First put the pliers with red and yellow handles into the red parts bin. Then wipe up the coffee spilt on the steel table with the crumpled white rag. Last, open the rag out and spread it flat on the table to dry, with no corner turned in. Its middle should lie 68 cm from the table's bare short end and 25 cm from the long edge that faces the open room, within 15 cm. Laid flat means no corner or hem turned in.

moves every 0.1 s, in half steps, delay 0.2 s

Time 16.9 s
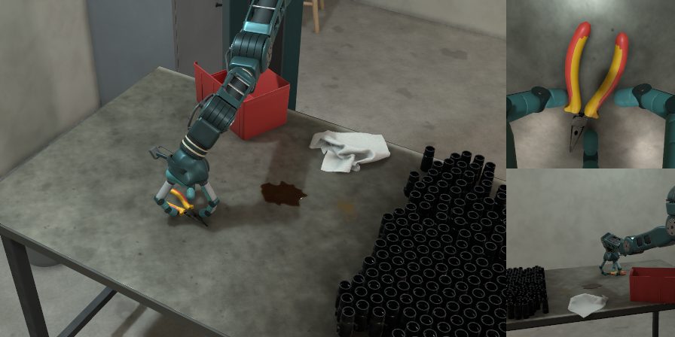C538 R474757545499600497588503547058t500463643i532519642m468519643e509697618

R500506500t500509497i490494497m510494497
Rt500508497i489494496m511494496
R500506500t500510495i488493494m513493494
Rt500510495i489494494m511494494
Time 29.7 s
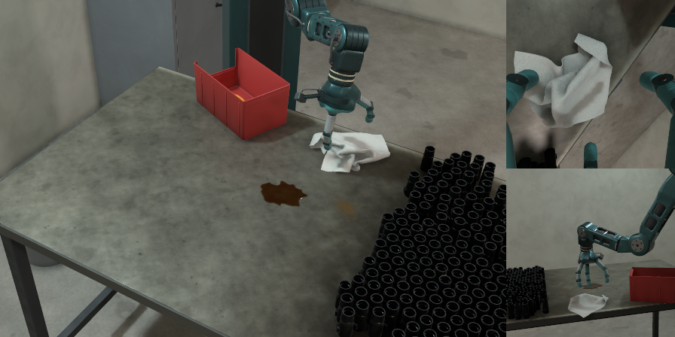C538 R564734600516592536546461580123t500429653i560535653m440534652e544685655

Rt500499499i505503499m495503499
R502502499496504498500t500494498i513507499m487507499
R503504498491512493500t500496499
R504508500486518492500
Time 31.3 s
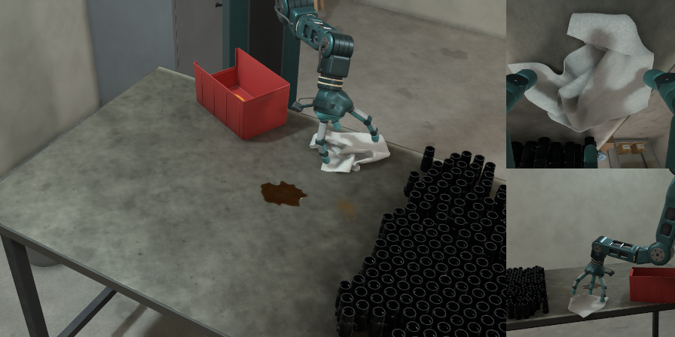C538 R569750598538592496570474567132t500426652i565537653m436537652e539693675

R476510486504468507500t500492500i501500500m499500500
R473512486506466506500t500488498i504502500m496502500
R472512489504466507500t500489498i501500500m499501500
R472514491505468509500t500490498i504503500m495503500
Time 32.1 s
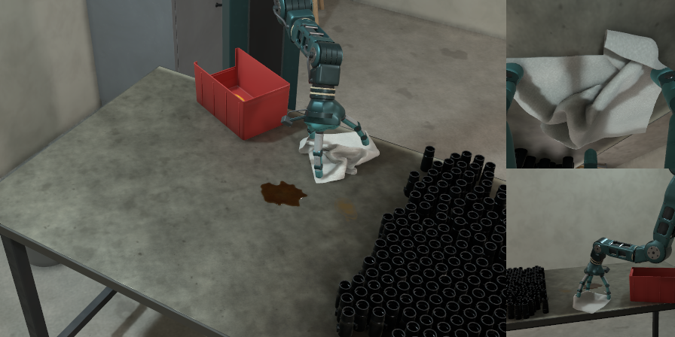C538 R559751594526596507540483590148t500409649i571541652m429541652e538692670

R474524495504480507500t500495496i509505494m491505494
R483522499508486505500t500490491i513508490m487508490
R491516501t500486487i516509489m484509489
Rt500489489i514508491m487508491
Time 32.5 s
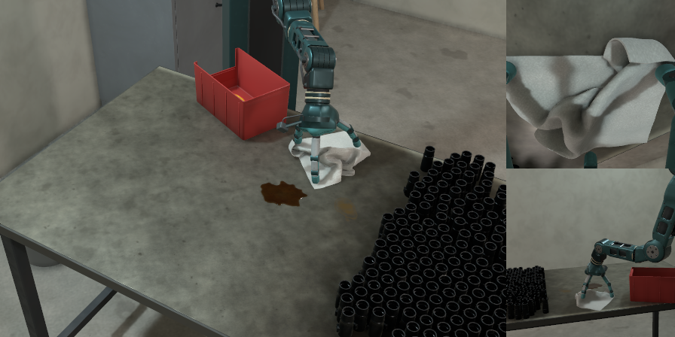C538 R554754592518598508526487596148t500402644i579545648m421546648e537691669

Rt500494493
Rt500497497i503502497
R499502503
Rt500498499
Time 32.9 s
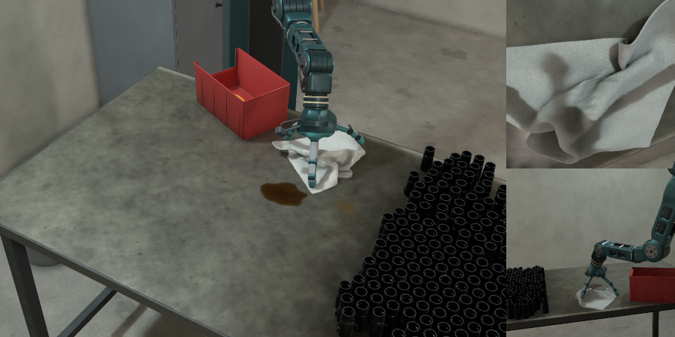C538 R553755592518598511525485596148t500392634i594554638m406554638e537691668

R499500498t500504503i496498503m505497503
R497496495506500503500t500512509i486492510m515491510
R497494490510500506500t500523513i471483515m529483515
R494494490511500507500t500533514i456475514m543475514
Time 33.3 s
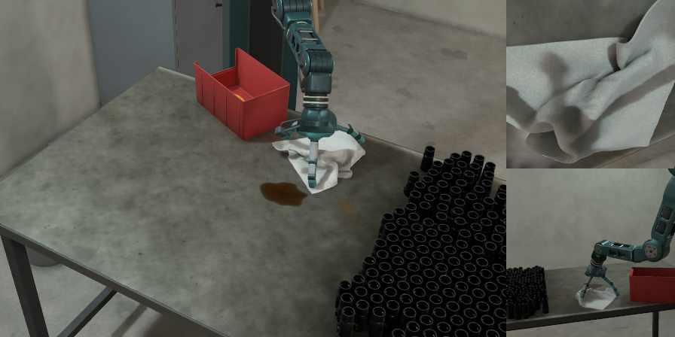C538 R553755592518598511525484596148t500392634i592553639m409553640e537691667

R489498490513498506500t500536513i456475506m543475506
R489502493511496503500t500538512i462478502m538478502
R485508495509492499500t500522508i484491501m516491501
R482512497506488499500t500500504i509505502m491505502
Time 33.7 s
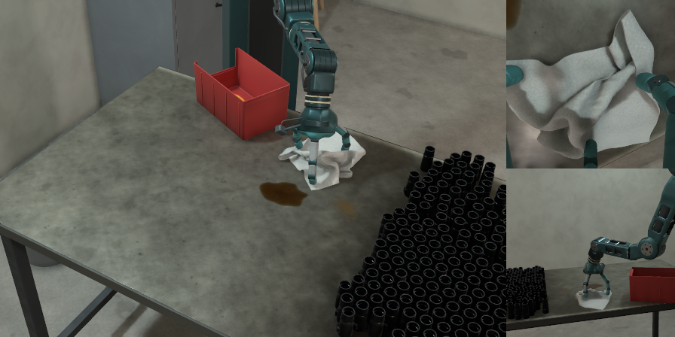C538 R551752588513598514525483595102t500424649i544525654m456525655e538689661

R479518501501486497500t500489499i528516499m472516499
R480524505491484493500t500481497i529517497m471517497
R480526498490486492500t500507497i503502496m497502496
R481526483494492494500t500510497i502501497m498501497
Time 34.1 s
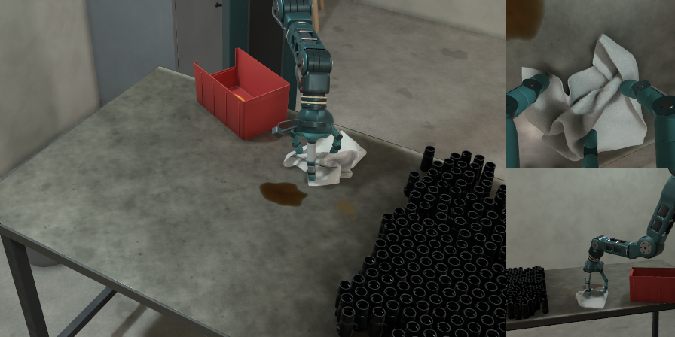C538 R548752587513599511516487598110t500432655i552530656m448530656e536690664

R481524465500500496500t500497498i508504498m492505498
R486524448501508497500t500486500i512507501m487508500
R485526439501512497500t500494500i502501501m498501499
R483528440502512496500t500497500i497498502m502499500
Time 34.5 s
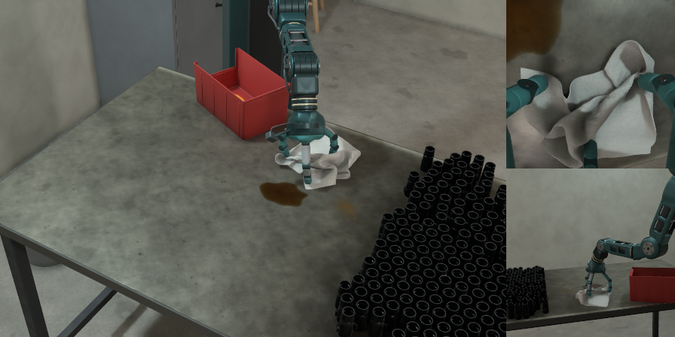C538 R545753581515599506513492599126t500432652i564537651m438536653e535687659

R477530449503516494500t500494499i496498502m498501499
R467530457503520494500t500486500i501501503m490506500
R458530469504522495500t500482496i505503500m486508497
R454530481504522495500t500481492i508505497m485508494
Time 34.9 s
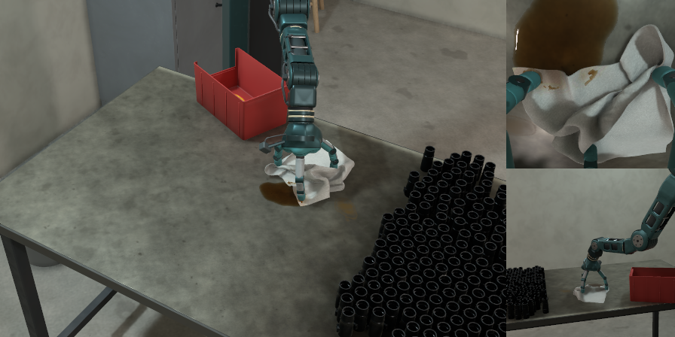C538 R541753569515599503524494597141t500425652i574543650m435538653e534681646

R451528492503524494500t500479487i511506492m486508490
R450524497501524495500t500484488i510506492m488507491
R451518499500524493500t500505504i493496505m503498502
R452512498499522494500t500505504i493496505m499500500
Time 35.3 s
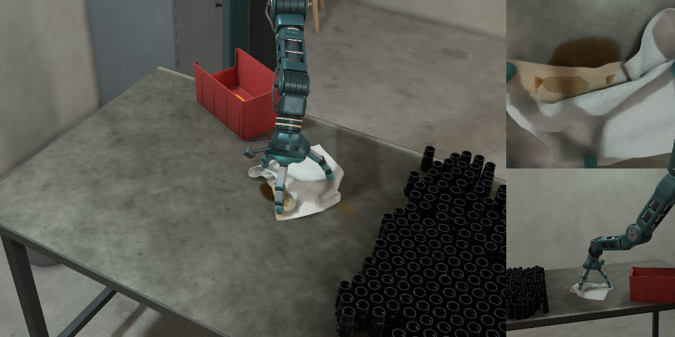C538 R531756564515599502540492591148t500398640i591552641m417548645e531677642

R453512502500522496500t500497496i501501499m490506493
R450516506501522497500t500493492i504502496
R449514507500520496500t500493493m492505494
R447508508498518497500t500496496
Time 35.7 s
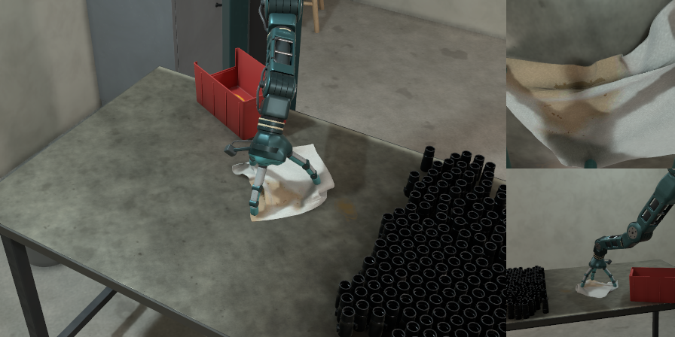C538 R522756564516599499554492584148t500396638i594554638m411552641e527676640

R447508513498516497500t500497498
R447508517496514498500t500499500
R447506517496514498500t500500501
R448508519497514499500t500501502
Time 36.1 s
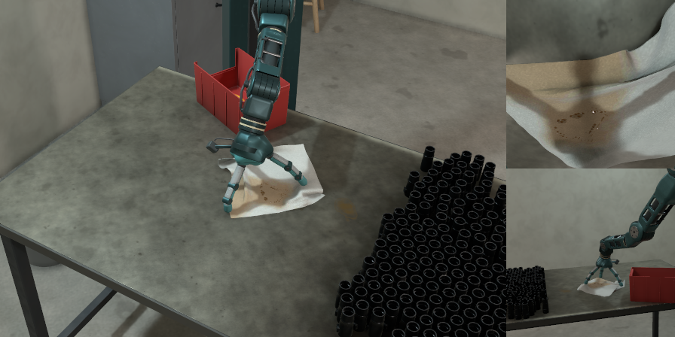C538 R511757565516599498564491576148t500391633i596555636m406554638e523676641

R446508518497512499500i499499501
R446508518496512498500
R460508515495510499500t500501501
R482508508
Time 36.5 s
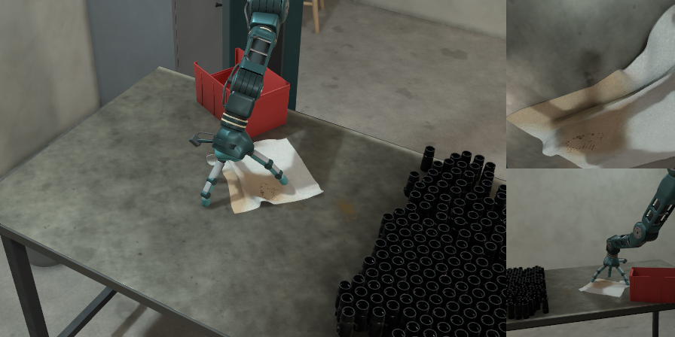C538 R500757569516599497572491569148t500391635i596555637m406554638e518677644

R496508505i498499501
hold
Ri497499502
R498498501t500501501
